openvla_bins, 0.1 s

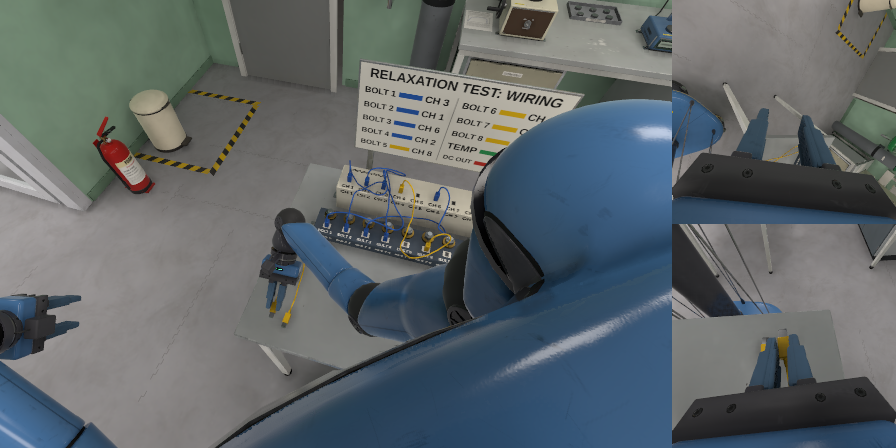R -162 209 857, -22 95 22, -97 -23 2, 15. L -522 172 636, 2 4 100, 5 -100 4, 40. Base. Head -36 57. Camera 1750, 0 -54 -84

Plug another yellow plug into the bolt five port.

144 113 128 147 110 129 0 128 128 128 128 128 128 108 128 128 128 128 128
